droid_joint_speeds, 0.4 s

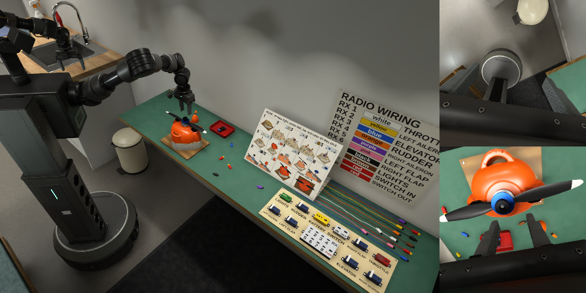R joints 34 133 -65 107 -58 27 126, 121 -704 200, 0 0 -100, 71 70 0, 46. L joints 143 -13 -133 90 -30 52 -159, 483 -39 290, 0 0 -100, 0 -100 0, 110. Torso joints 722. Base. Camera -1130 -772 1113, 72 -7 -69, -9 -100 0

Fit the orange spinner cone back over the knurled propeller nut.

[-0.47, -0.58, 0.51, -0.44, -0.06, -0.13, -0.02, 0.47, 0.01, 0.02, 0.01, 0.03, 0.00, -0.01, 0.00, 0.00, 0.000, 0.000, 0.000, 0.000]
